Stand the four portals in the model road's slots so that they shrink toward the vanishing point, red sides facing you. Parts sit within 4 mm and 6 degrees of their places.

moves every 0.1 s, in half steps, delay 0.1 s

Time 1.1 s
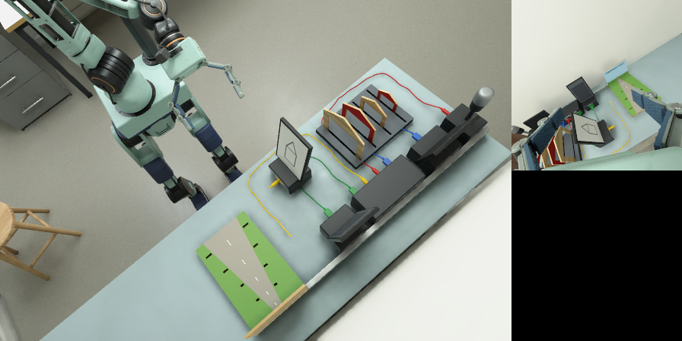C564 R437681371543552426410518460138e329607436

hold
B504503503
B515510509
B528518517
B537525523
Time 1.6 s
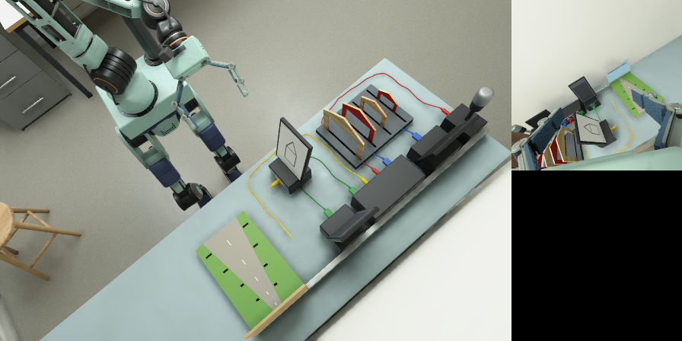C564 R442681371545552427411518458138e331607435

B540527525
B535523521
B524516515
B510507507
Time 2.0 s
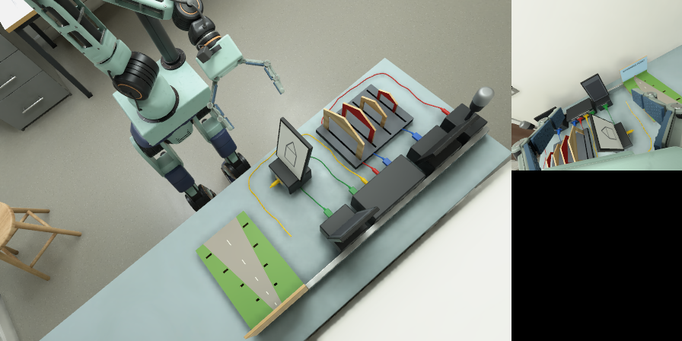C564 R464682369549552430414518453138e349607426

hold
hold
hold
hold
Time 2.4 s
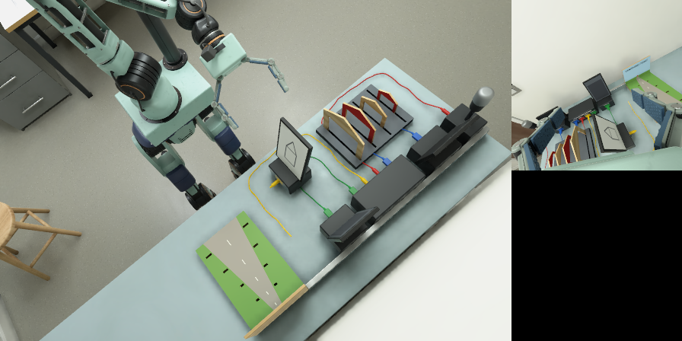C564 R465681370550552431414518452138e352607425

hold
hold
R508504495502498504487
R517506492507496509473
R529512487510492517500
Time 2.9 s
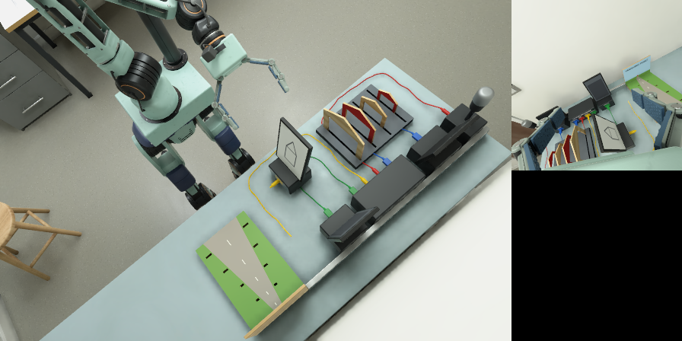C564 R466682370549553431414517452137e352606425

R538514484512488521469
R550520482517486524500
R559524483519486528482
R571530488517486528500
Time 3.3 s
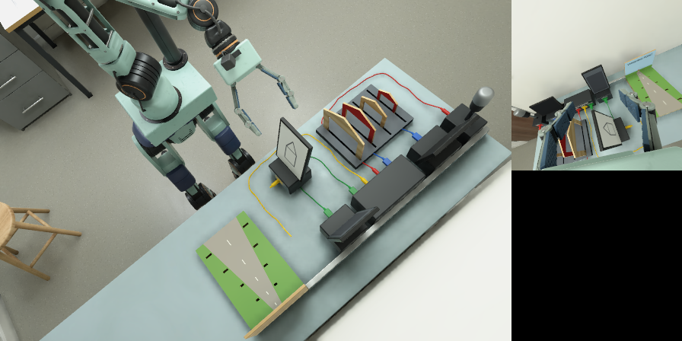C564 R474685366545567441416510447098e362604420

R582534497515486527479
R590538510512488519500
R593542522509492513479
R590542534
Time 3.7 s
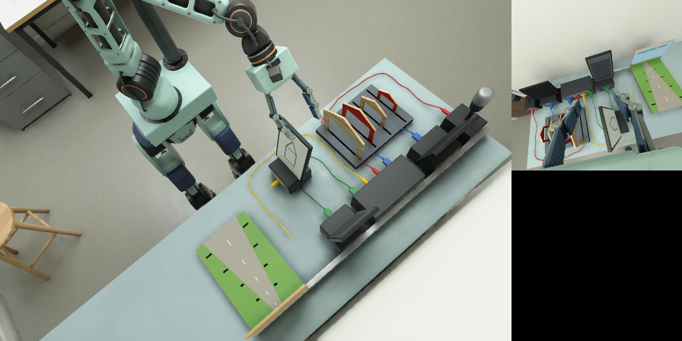C564 R491692365536581454420501440071e385604415

R588542547500498500479
R583542555
R580544564500500498479
R574544568
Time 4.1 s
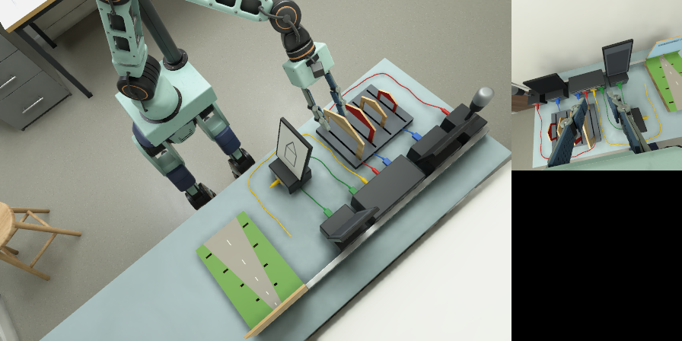C564 R510701374534583456421499438045e405609413

R568542573
R565542575
R563544576
R561548578e561544538
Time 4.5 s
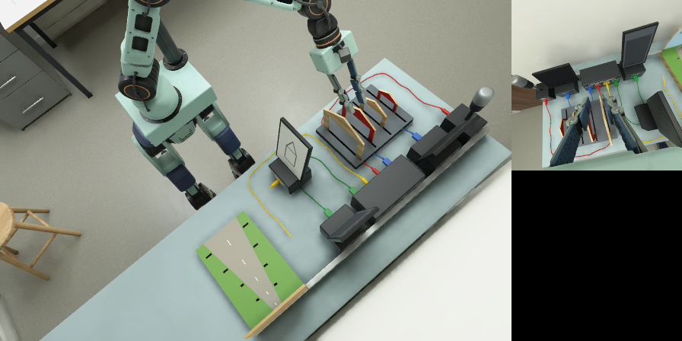C564 R525711389534583456421500439031e421617417

R557548580e559548542
R555550580e557552540
R553550579
R551554577
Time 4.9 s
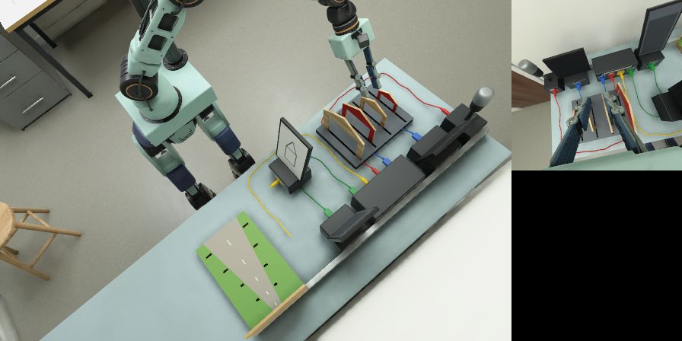C564 R538721406534583455421499439031e435628425

R549558577
R548564573
R546568567
R541570558
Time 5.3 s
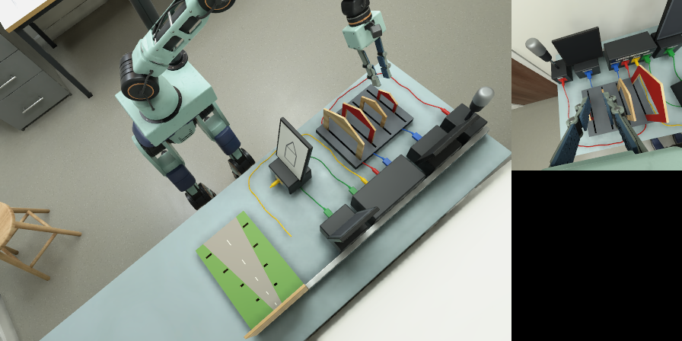C564 R549734422534583455421499439031e446643433

R535564544
R525552527
R518540514
R510530503
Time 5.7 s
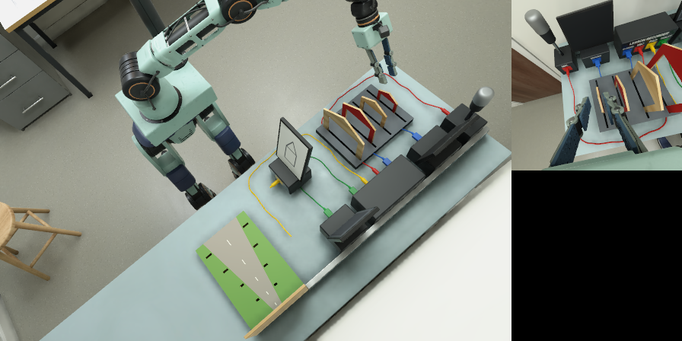C564 R557747432534583455421499439031e454659439

R506522497
R502512496
hold
hold
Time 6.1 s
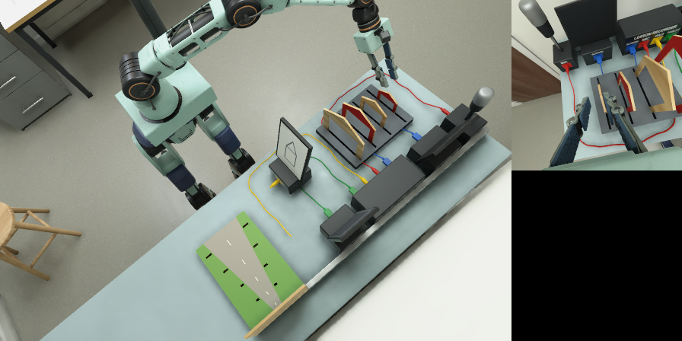C564 R558753432535583456421500438031e455663440

hold
R498510496
R495522491
R496532486
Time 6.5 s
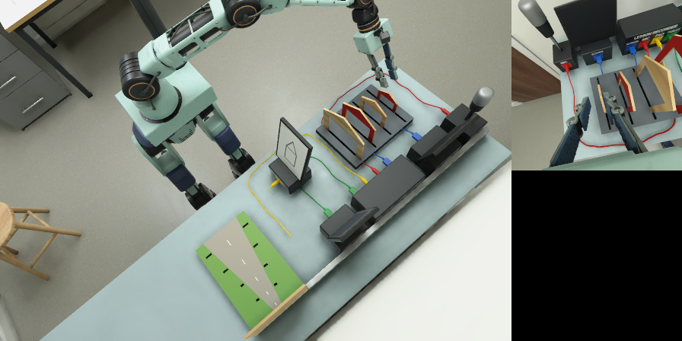C564 R558753432535583456421500438031e455663439

R499538488
R503546490500500502500
R505550491
R507548493
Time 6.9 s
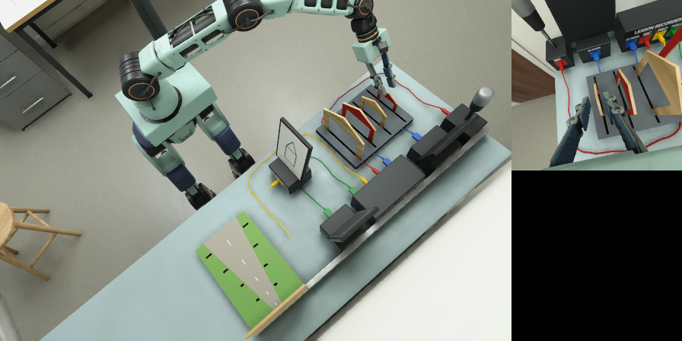C564 R558761429534583456421500439031e457666439

R506538495
R504526496
R502514498
hold
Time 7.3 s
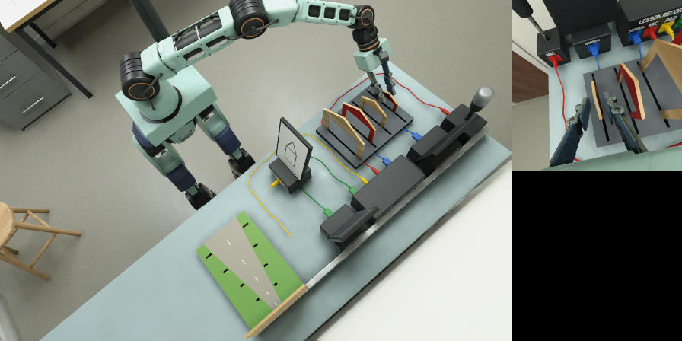C564 R559770428534583456421499439031e459673439

R500500500
R500500500500500500469
hold
hold
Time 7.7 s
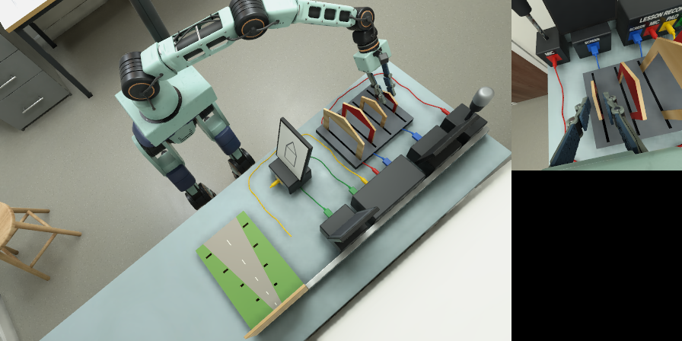C564 R559770428534583456421499438030e459673439

hold
hold
hold
hold
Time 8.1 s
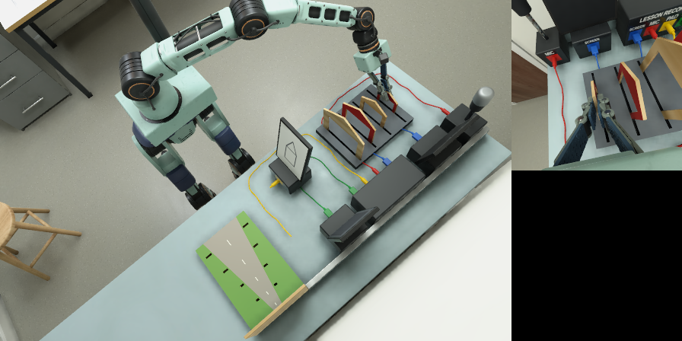C564 R559770428534583456421499439005e459673439

hold
R500484500
R500464500
R500444498500502500500
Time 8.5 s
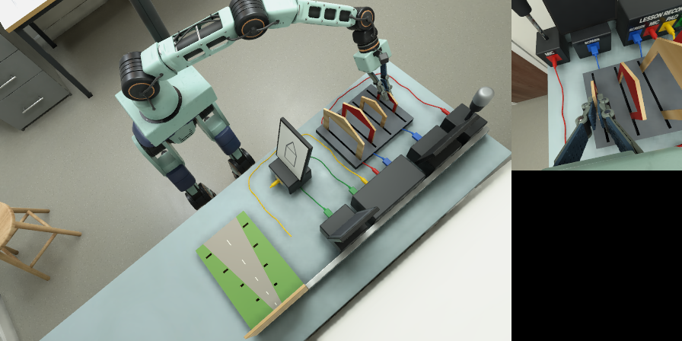C564 R559769428534583456421499439005e459673438

R498432496500506500500
R496414486500512500500
R495402472500518500500
R489406455500522502500
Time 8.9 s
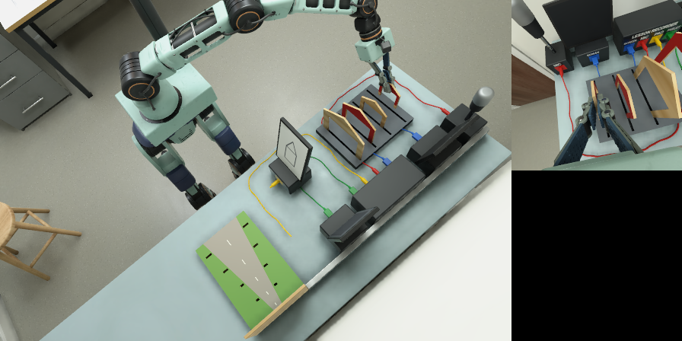C564 R559755426532583454419500442005e457665437

R483418439500526502500
R477430424500528500500
R472442413500530500500
R468458407502530502500
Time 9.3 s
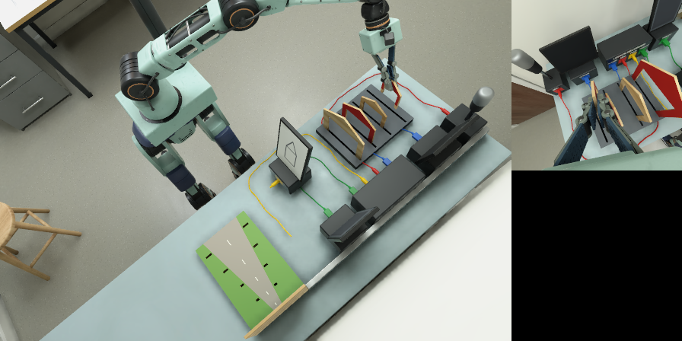C564 R555736414523583450409500458005e455658432

R463468405502530502500
R459476402500530500500
R455484402500530500500
R451490403500528502500
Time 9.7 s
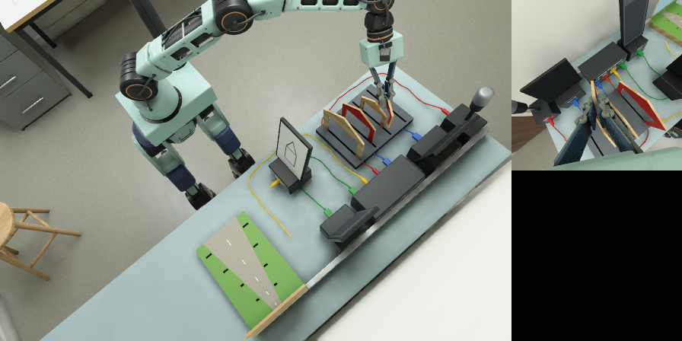C564 R547729394512584447402500479005e453651424

R451494405500528502500
R447500405500526500500
R445502405500526500500
R443504406500526500500
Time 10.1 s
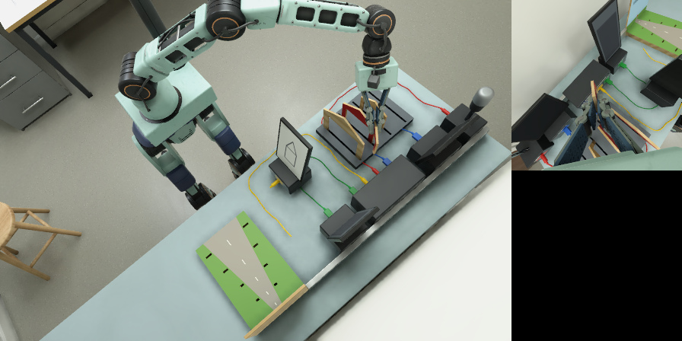C564 R536727373500584446400500499005e450646415

R443508408500524500500
R442512410500524502500
R440512410500524502500
R438514410500522500500
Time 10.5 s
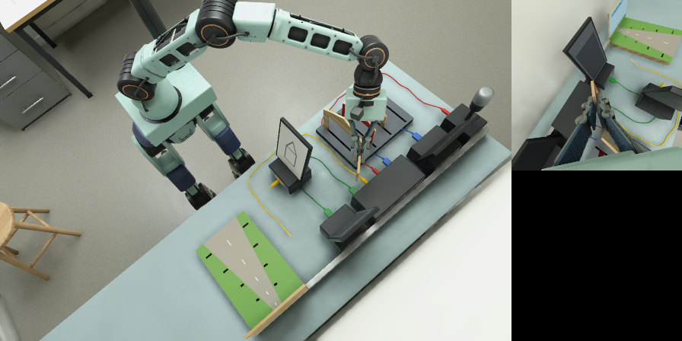C564 R523729353490584447402500518005e448643407

R438516412500522500500e489494469
R436518413498522500500
R436520415498522500500
R434522417500520500500
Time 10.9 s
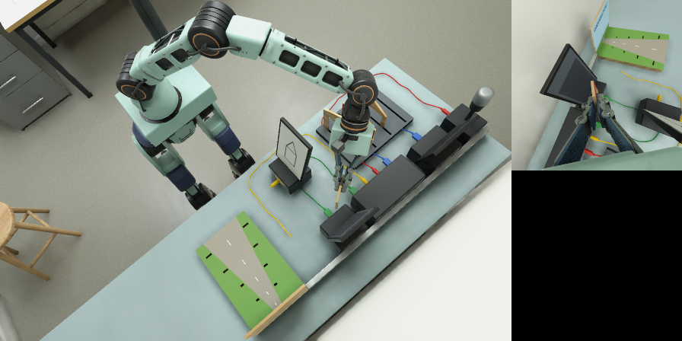C564 R509732334482584449406500534005e445642399

R434522417500520500500
R432524417500520500500
R433526419498520500500
R431526419498520500500
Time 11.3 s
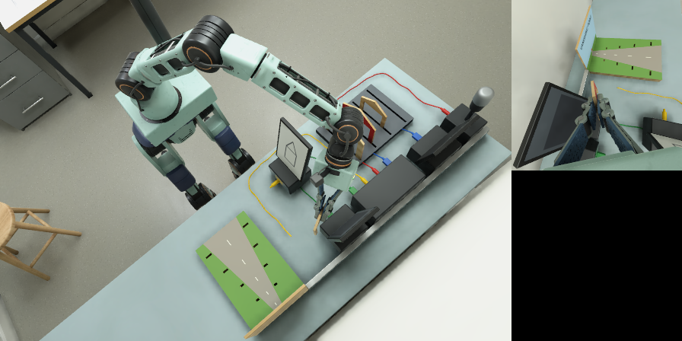C564 R495737317474584453412500548005e443643390

R433528421500520500500
R431530421500520502500
R429532421498518502500
R429532423498518500500
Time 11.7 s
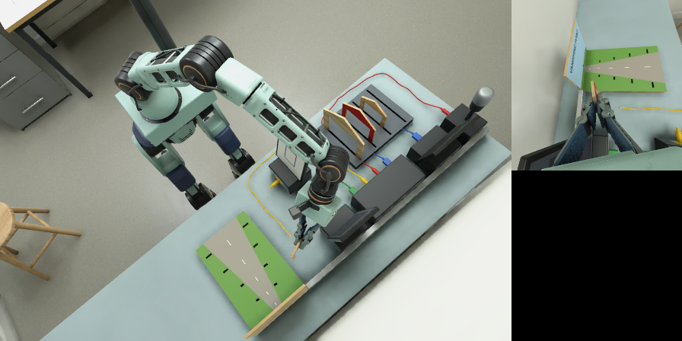C564 R479743299466584457421500561005e441647380

R429532425498518500500
R428536428498520500500
R432536431498520500500
R441534440500518500500
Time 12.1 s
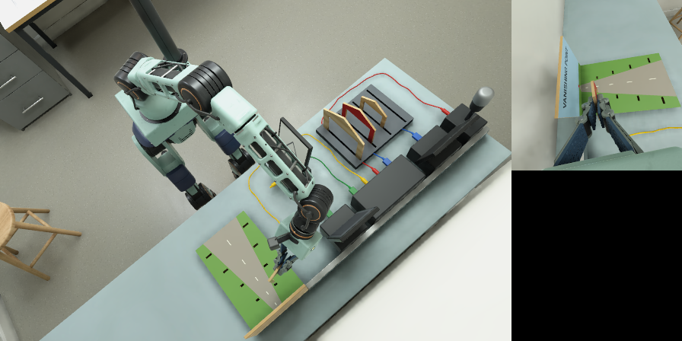C564 R464751284460583462430500572005e439653369

R453530453500514500500
R469524471498508500500
R484520484
R495518494
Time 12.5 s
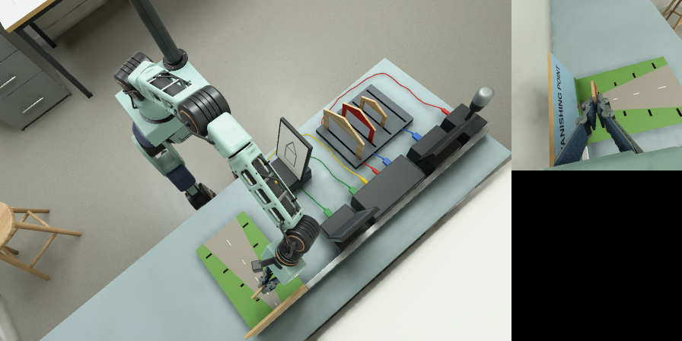C564 R453758273456583466439500579005e436661361

R498520498
R500514500
hold
hold
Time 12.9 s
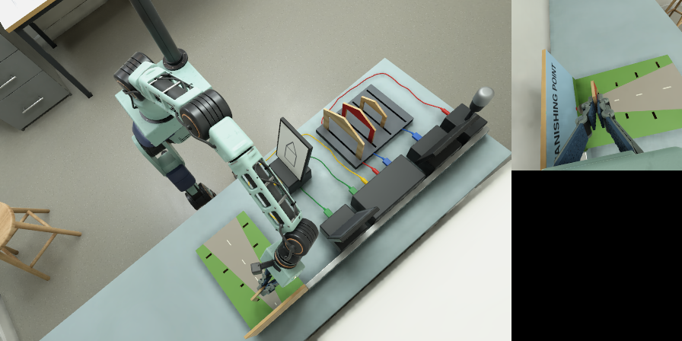C564 R452761272456583466439500579005e437663360

hold
R498508500
R498516500
R498520500
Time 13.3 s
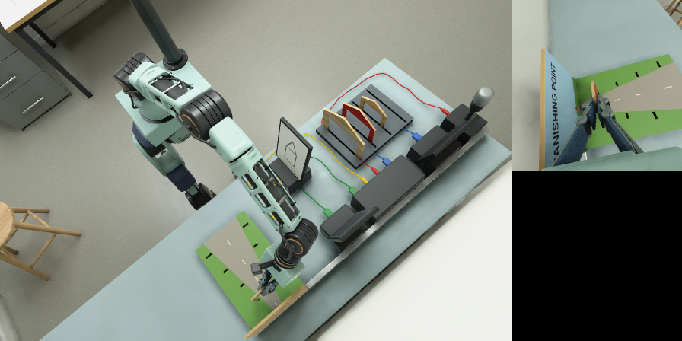C564 R452762273456583466439500579005e437663360

R500518500
R500520500
R500520500
R500512500
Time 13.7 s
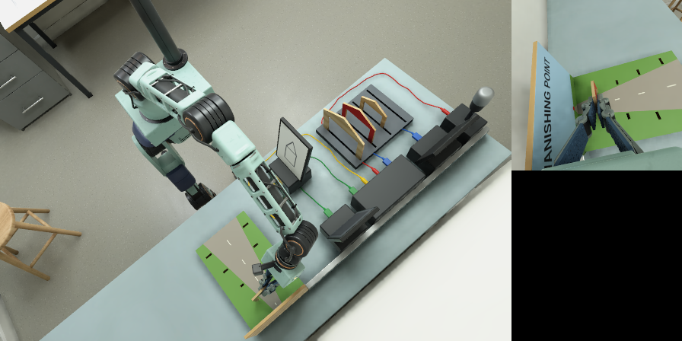C564 R452767273456583466439500579005e437666359

hold
hold
R500512500
R500520500
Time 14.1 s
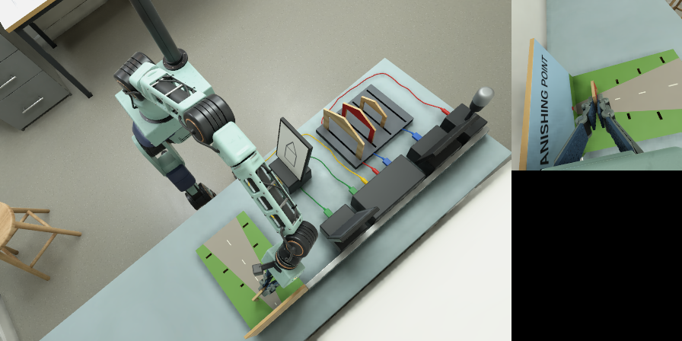C564 R452768272456583466439500579005e438667359

R500516500
R502504500500500500510
R500502500500500500504
hold
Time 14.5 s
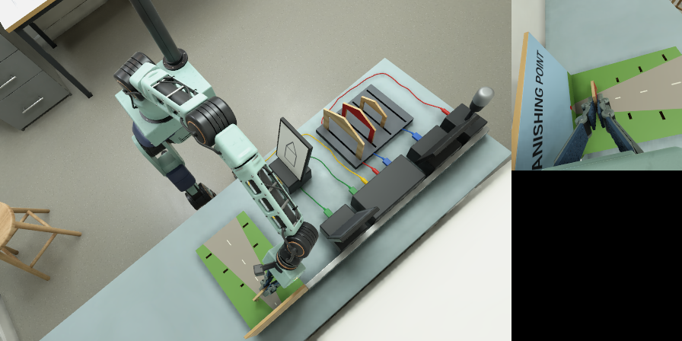C564 R452770273456583466439500579008e438669359

hold
hold
hold
hold
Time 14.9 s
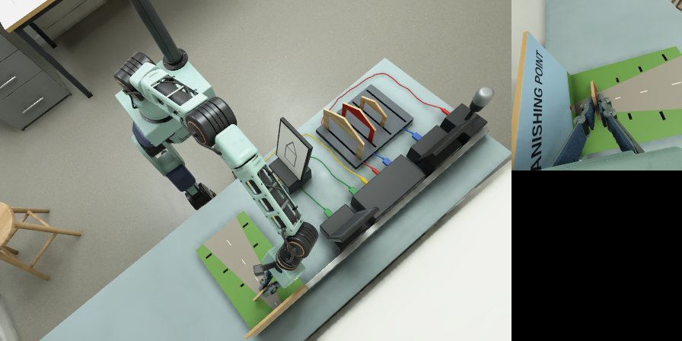C564 R452771273456583466439500579010e438669359

hold
hold
hold
R504482502
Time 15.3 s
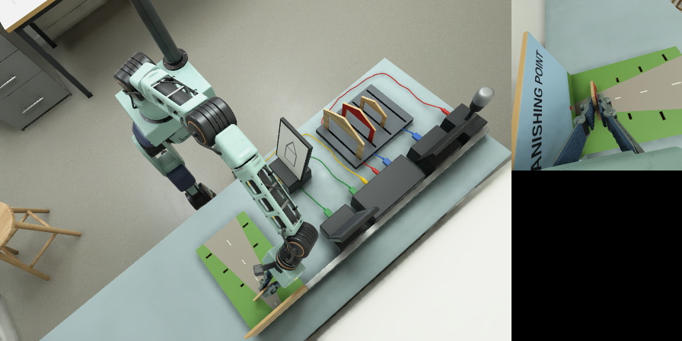C564 R452771273456583466439500579010e438669359

R507464505
R511450509
R511450511
R511460511502502498500
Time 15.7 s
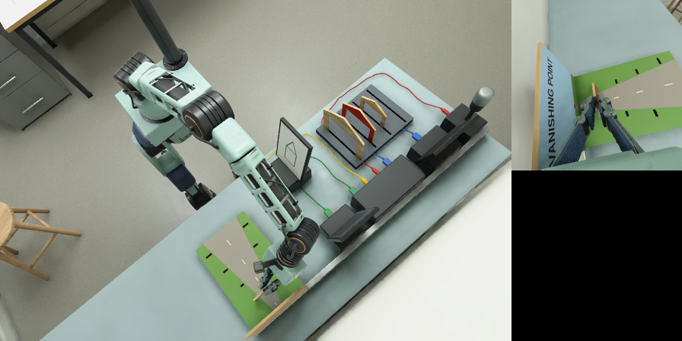C564 R454762274456583465438500579010e438665360

R510476515504506496507
R517484528507512491500
R529484547511516487512
R542480566512520485500
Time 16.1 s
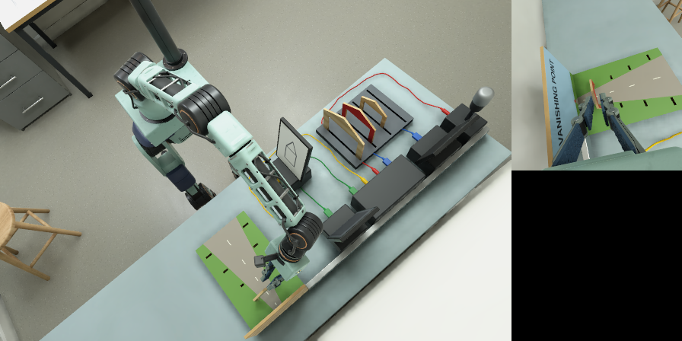C564 R457757279459586471443500582019e436660361

R551478581512524481508e502472522
R560476586512524479500
R562474590512524479500
R562472588510526481500
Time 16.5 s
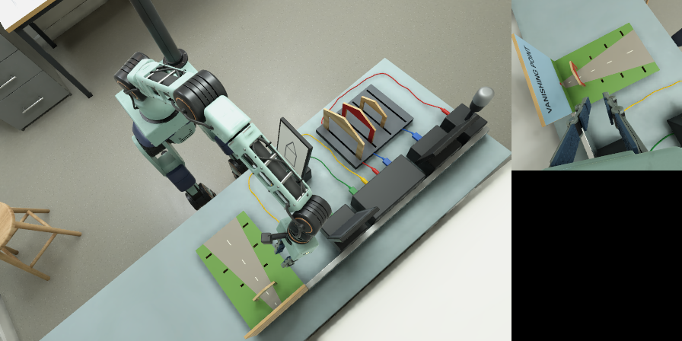C564 R469752296468594484458501591031e436654366

R562472586510526481500
R564470585508524479500
R564470585508524479500
R564468583506526481500
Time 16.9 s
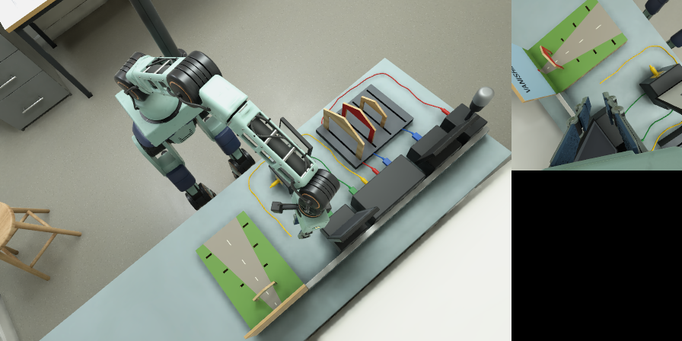C564 R483746314481598494476501597031e435646372

R566468583504526481500
R566468585504526481500
R562468584502528484500
R562470584502528484500
